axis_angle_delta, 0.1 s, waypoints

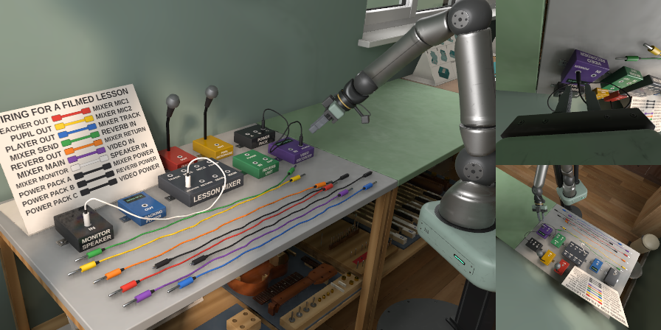R 320 -430 105, 55 -36 -75, 56 83 0, 24. Base. Camera 994 938 687, -28 -86 -43, -95 30 3

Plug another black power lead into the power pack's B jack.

position: 0.1 0.0 1.3
base: 0.0 0.0 0.0
